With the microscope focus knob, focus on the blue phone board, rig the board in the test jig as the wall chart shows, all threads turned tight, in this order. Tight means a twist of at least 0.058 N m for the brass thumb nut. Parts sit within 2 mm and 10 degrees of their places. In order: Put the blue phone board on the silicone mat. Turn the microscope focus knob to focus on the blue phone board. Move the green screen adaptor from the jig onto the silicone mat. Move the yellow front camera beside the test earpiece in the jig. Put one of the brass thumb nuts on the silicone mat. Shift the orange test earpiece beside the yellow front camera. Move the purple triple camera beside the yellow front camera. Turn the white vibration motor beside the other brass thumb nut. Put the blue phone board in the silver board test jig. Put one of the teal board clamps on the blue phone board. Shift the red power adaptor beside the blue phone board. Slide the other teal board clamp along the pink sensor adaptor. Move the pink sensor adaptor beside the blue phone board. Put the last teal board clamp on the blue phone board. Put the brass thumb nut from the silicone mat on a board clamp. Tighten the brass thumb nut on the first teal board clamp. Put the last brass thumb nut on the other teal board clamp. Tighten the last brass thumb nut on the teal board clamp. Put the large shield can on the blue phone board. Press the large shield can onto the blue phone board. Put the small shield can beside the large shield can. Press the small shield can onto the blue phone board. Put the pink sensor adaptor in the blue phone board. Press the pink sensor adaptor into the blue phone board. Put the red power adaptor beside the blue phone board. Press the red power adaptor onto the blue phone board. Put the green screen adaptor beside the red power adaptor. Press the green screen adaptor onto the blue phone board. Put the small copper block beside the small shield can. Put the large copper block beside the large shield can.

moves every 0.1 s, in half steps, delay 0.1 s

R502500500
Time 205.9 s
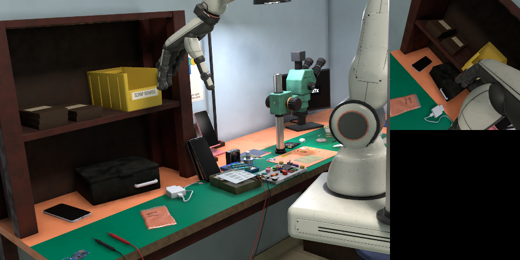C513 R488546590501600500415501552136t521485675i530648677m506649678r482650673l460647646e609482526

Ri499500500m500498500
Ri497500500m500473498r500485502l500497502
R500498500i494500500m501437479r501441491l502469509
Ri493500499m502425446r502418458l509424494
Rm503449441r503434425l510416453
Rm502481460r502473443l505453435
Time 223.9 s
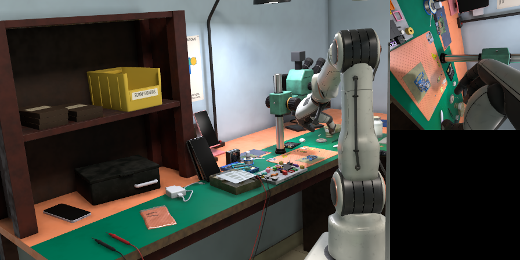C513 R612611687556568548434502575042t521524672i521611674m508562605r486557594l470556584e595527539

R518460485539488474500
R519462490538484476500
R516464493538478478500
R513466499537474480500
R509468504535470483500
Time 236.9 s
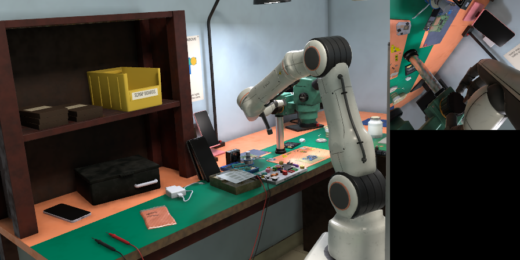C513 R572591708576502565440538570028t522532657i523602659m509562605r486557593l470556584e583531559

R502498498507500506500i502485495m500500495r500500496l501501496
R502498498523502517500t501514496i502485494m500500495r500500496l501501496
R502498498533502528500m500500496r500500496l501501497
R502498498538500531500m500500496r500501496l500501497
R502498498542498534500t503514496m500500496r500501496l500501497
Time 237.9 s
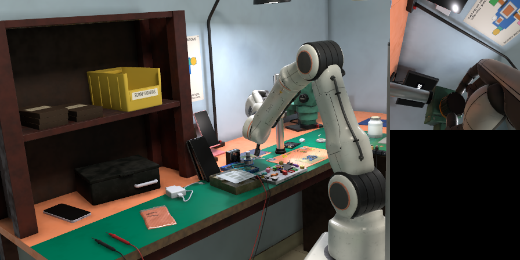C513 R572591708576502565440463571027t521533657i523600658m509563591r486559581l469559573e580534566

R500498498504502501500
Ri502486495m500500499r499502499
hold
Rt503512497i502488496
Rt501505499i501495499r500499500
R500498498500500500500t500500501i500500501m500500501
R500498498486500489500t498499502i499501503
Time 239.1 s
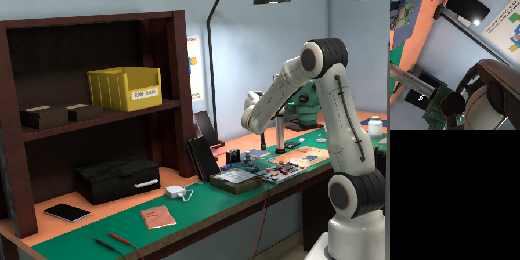C513 R572591708577500564436500577030t519531660i522602661m509564590r486560579l469559572e581532562

R500498498470498479500t502500500
R500496498r501500500l499500500
hold
Ri500498500
Rt501499498i500501501m500498508r500498507l501498506
R500498498500500500500t503503494i500502500m500498516r499497514l502496513
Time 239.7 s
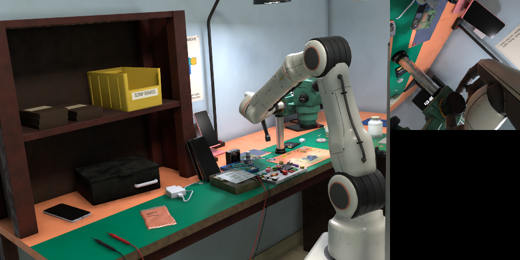C513 R572591708576501564437521575030t521531660i522602661m509564590r487560580l468559572e583531559

Rt502503495l502497511
Rt500500499
Rt500504502i501493499m500501499r500500499l501501500
Rt500510500i502487497m500499495r500500496l501501496
Rt501515497i502484495m500499495r500500496
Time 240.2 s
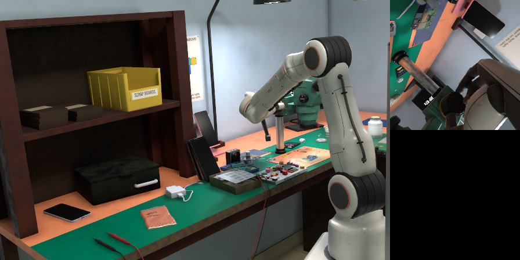C513 R572591708576501564437521575028t523533657i523602661m509562605r486557593l470556584e583531559

R502500500510500508500m500500495r500500496l501501496
R502500498524500520500t501514495m500500495r500501496l501501497
R505498497524492520500m500500496r500501496l501501497
R512498494512482509500m500500496r500501496l500501497
R519496490503474503500t503513497i502486495m500500496r500501496l500501497
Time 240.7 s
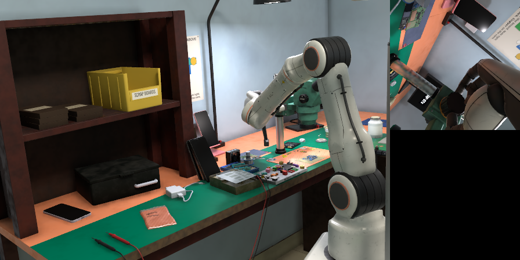C513 R572591708575501566434505575025t521534657i523600661m509561596r486558586l470557578e583531559

R525496489500470500500m500500496r500501496l500501497
R527496490500468500500t503511498m500501496l500501497
R526496492502470500500r499502498
R526496494502470500500m500502498r499502498
R526498495500470500500
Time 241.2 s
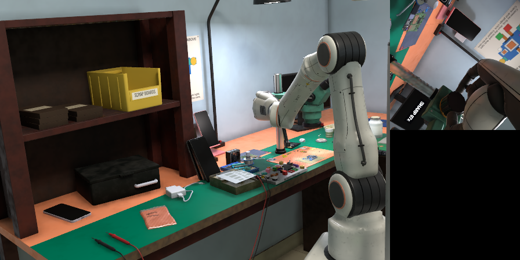C513 R576591707555501583417503555025t523536656i522601661m509562590r486559581l469559573e590528551

R528498496500470500500
R527498498500470500500
R527498500500470500500
R530498503500464500500
R534498505502460500500
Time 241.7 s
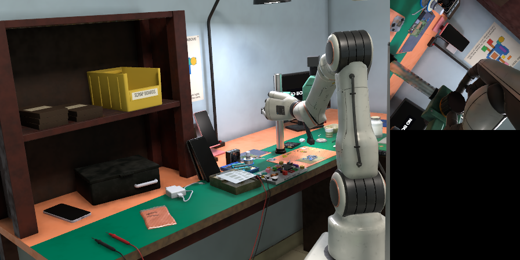C513 R581591707530501595405503530026t523536656i522602661m509564589r486560580l469559573e594528549

R539498509500454500500
R540498513500448500500
R541498517500446500500
R538500521502446500500
R536500524502448500500
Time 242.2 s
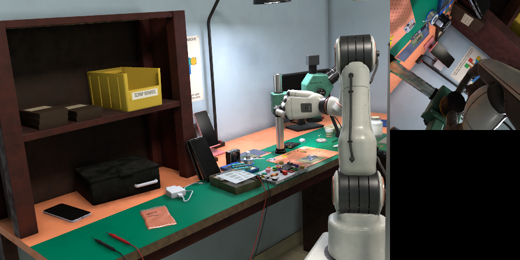C513 R587591709486501599401503486026t523536656i522602661m509564589r486560580l469559573e603532565

R533500526500450500500
R527500526502452500500
R523500526502456502500
R518500522502462502500
R512500519504470501500
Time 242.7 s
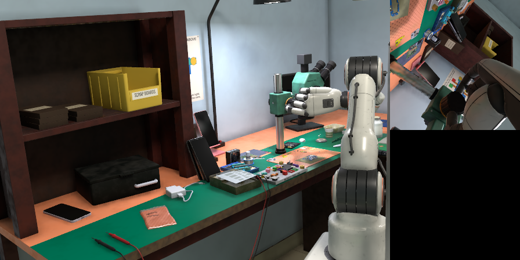C513 R593591715444501583417502444026t523536656i522602661m509564589r486560580l469559573e618550590

R509502514504476501500
R505502507
R502502502
hold
hold
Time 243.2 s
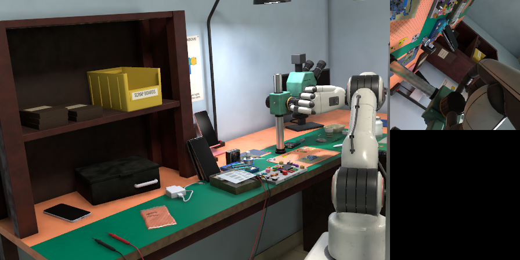C513 R594591717431501572428502431026t523536656i522602661m509564589r486560580l469559573e622563601

R498498498500500500500
hold
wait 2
R498498498500500500500
hold
hold
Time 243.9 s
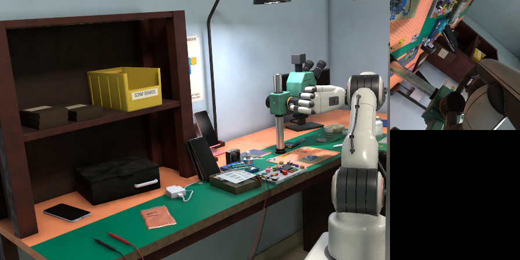C513 R594591717431501572428502431026t523535656i523601661m509564589r486560580l469559573e622563601

hold
Rt501510498i502487495r500501499
Rt501504499i501494498
Rt500500501i500500501r501500500l499500500
Rt499499503i500501503
Rt496499504i499501504
R498498500r499500500l501500500
Rt498501501
R511500488502500500500t500501501
R527502471t502501500
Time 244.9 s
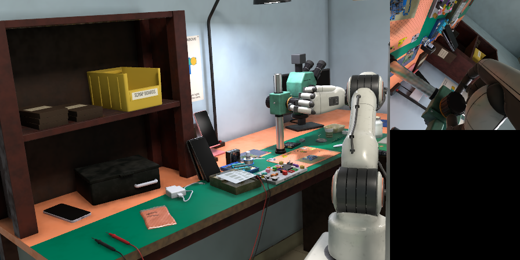C513 R594591717431501572428502431029t519533661i522603666m509564589r486560580l468559573e622563601

R548500451t503501500
R561498436
R546498451500498500500t500496501i500500498m500498507r500500504l501497504
Rt500495501i500501498m500499508r500498505l501498504
Rt500495501i500502499m500500509r500498510l501498507
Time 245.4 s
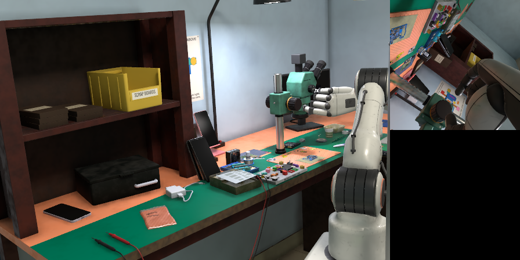C513 R606591705431500572428503431030t522532661i522603664m509562593r486560582l469557575e626558594

R496500499m500500509r500498507
Rt500500498i500500497m500499508r500499508l501499507
R490502488485508511500t502507493i502494493
R481508473468520524500t502512493i502489494
R474510461456528531500i502490497
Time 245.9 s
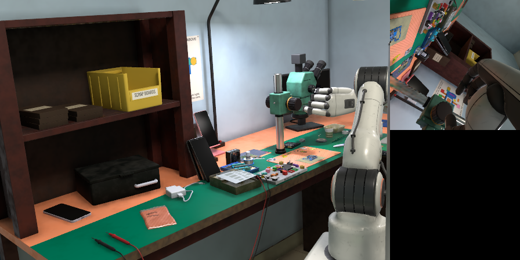C513 R604592704434502575425492434026t523533657i523600658m509561605r486557594l470556584e626556593

R472512459452530532500i501491499
R469514456450534532500t501502500i501493500
R464516451450536532500t501503500i501495500
R461516446451538528500t500508500i500495500
R459518446449540526500t500500499i500497499r500500499
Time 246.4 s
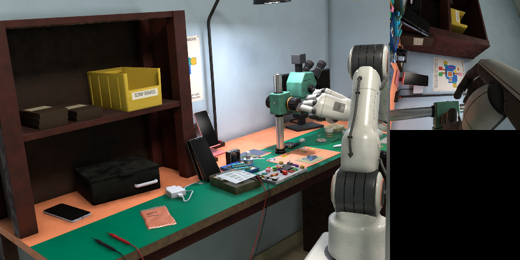C513 R597597693457523588420446475011t525542655i525588657m509561605r486557594l470556585e615539575

R457520445452540524500t500504498i501492497m500500497r500500497l500500497
R455522443452538520500t500502500i500498500m500501500r499500500l501500500
R455524445455538517500t500504501r500500501l500500501
R456524447460536516500t500500501i500501501
R456526449462534514500t500504498i501495497m500500499r500500498l500500499
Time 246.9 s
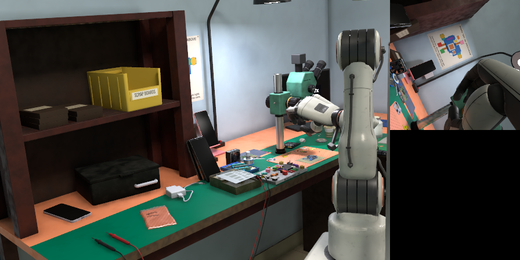C513 R587606679482555581435431532004t525548655i525584657m509562605r486557594l470556584e598527545

R455526453462532512500t500502500i500500499m500500501r499500500l501500500
R456526457462530512500i500502501r500500501
R459526462462528512500r500500501
R460526467462528512500
R461528471463528510500
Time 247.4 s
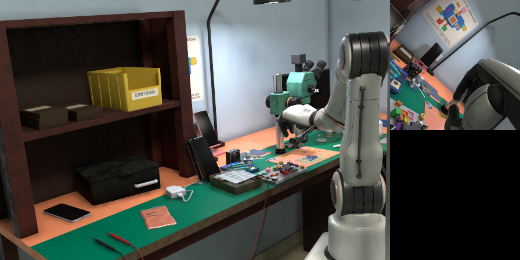C513 R576615666494580560458443571002t525550655i526584657m509562606r486557594l470556584e593528519

R464528476461528510500
R467526480461528508500
R469524485463530508500
R470526487464528506500
R473526492462528506500
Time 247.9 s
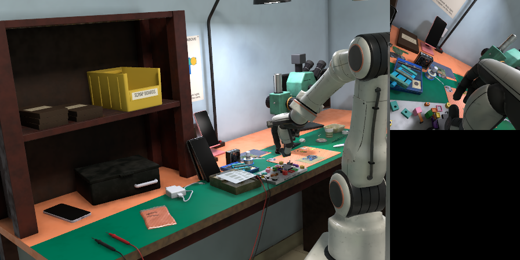C513 R567623658499595530486470594002t525550655i526584657m509562606r486557594l470556584e598528516

R476522497464530504500
R482518500467530503500
R485516501471528502500
R489512502475524503500
R491510502479522502500
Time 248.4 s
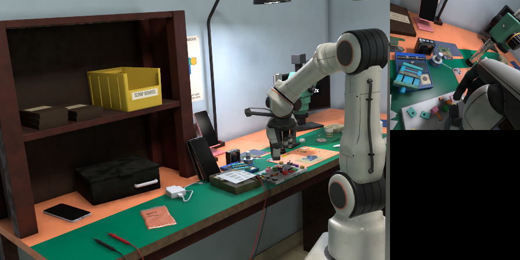C513 R562629656499600500513501599002t525550655i526584657m509562606r486557594l470556584e596527531

R495506503485516501500
R500502502
hold
hold
hold
hold
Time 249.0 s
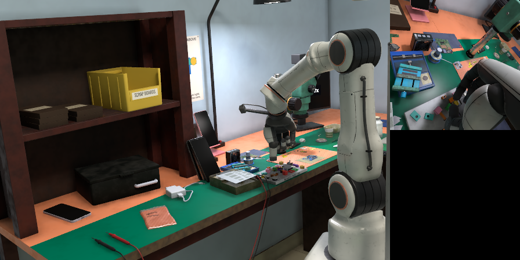C513 R561630656498600491522509597002t525550655i526584657m509562606r486557594l470556584e593526537

hold
R500500500
R502500502
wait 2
R500500498
R500512500500502500500
R500524500500504502500
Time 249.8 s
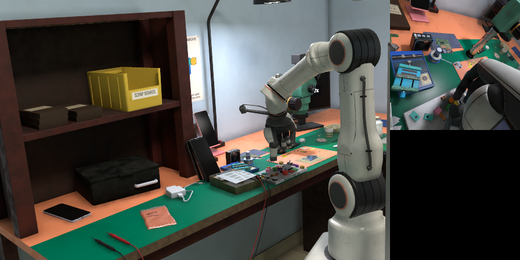C513 R561631656498600491522509597002t525550655i526584657m509562606r486557594l470556584e593527538

R500528500
R500524500
R500518500
R500512498
hold
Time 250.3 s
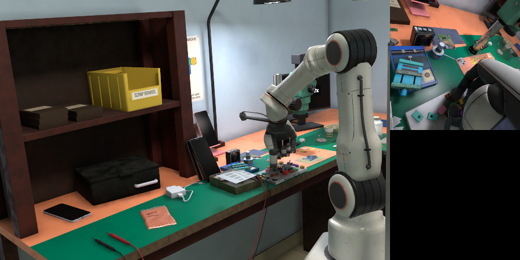C513 R561637657497600491524510597002t525550655i526584657m509562606r486557594l470556584e592527541

hold
hold
Rt500505500i500495500
hold
Rt500505500i500495500
Rt500500499i500498499
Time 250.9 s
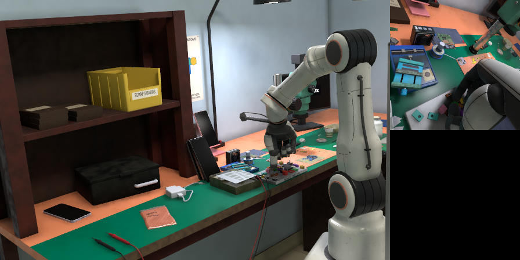C513 R561637657497600491524510597000t524553655i526581657m509562606r486557594l470556584e592527541

Rt501504497i501495497m500500497r500500498l500500498
Rt501507495i502492495m500499495r500500496l501500496
R500494500t501509495i502492495r500500496
R500484500t501510496i501491496m500500495r500500496l501501496
R500478500m500500495r500500496l501501496
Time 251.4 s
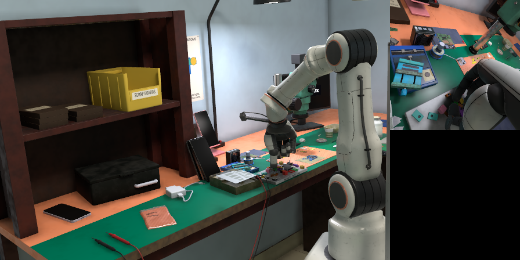C513 R561637657497600491524510597000t524552655i526580657m509561601r486557590l470556581e592527541

R500478500m500500496r500501496
R505480503496492499500i502491495m500500496r500501496l500501497
R516482510487480501500m500500496r500501496l500501497
R521482515481470502500m500500496r500501496l500501497
R524486520483460502500m500501496l500501497
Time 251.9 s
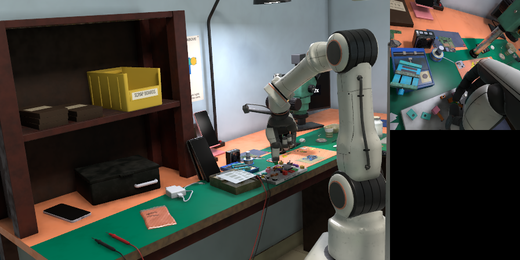C513 R563631658498599485514516598000t524552655i526580657m509562593r486558583l470558575e592527540

R528492521490452500500r499502498
R533496520494448499500m500502498r499502498l500501499
R533498520498446500500
R534498520500446500500r500502499
R535498518502446500500
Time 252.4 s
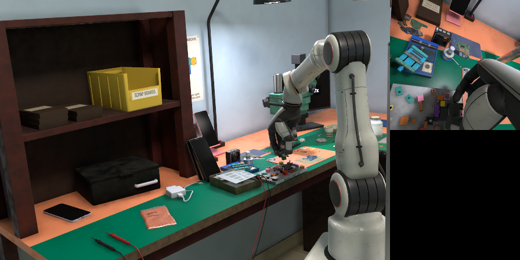C513 R571630663507597478469523592000t524552655i526580657m509564589r486560580l469559572e592528549

R537498518502442500500
R539500519500440500500
R538502521502440502500
R540502521503438505500
R541506517506440510500
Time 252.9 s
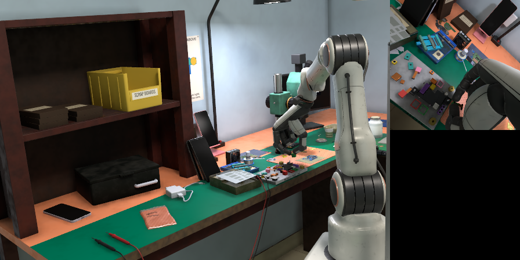C513 R582630669516598487424521562000t524552655i526580657m509564589r486561580l469559572e595530560

R538510515509448516500
R530512511508462518500
R516514503504480511500
R504512499
R498506498
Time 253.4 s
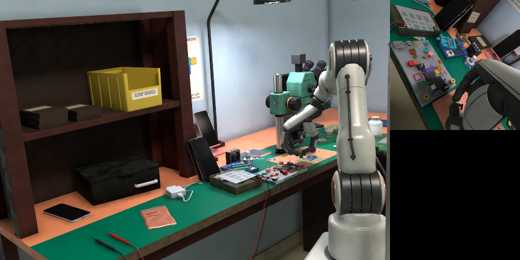C513 R589633673507600498406508532000t524552655i526580657m509564589r486561580l469559572e600535571

hold
hold
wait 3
R499498496
hold
hold
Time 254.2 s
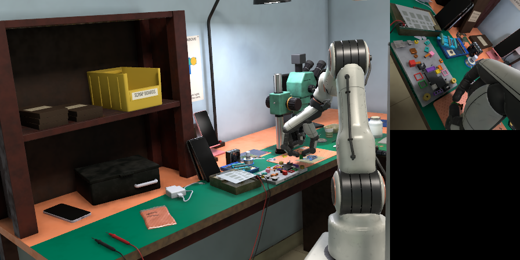C513 R589633673508600497406508532000t524552655i526580657m509564589r486561580l469559572e600535571

hold
R501512496501500506500
R501524496502500511500
R501528496500500508500
R498522498
R500514498
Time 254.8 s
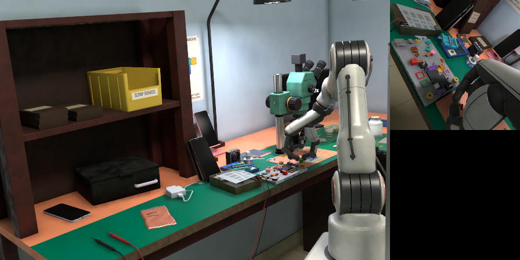C513 R588638672503600498405503532000t524552655i526580657m509564589r486561580l469559572e601535573

R500506498
R500502498
hold
hold
Rt501505498i501495498
Rt500500501i500499500
